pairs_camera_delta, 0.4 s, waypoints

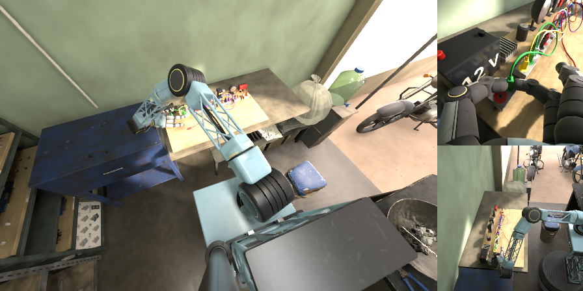R -338 -217 1067, 50 -36 79, 84 44 -33, 5, tips 0 -16 156, 30 94 176, 0 13 160, -30 95 176. Camera 856, 0 -51 -86

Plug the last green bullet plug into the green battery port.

position x=+0 y=+4 z=+8 rotation rx=+0.1 ry=-0.1 rz=+0.0 grip=-5 thumb thumb_x=+0 thumb_y=+15 thumb_z=-9 index index_x=+0 index_y=+0 index_z=+0 middle middle_x=+0 middle_y=-28 middle_z=-19 ring ring_x=+0 ring_y=+0 ring_z=+0
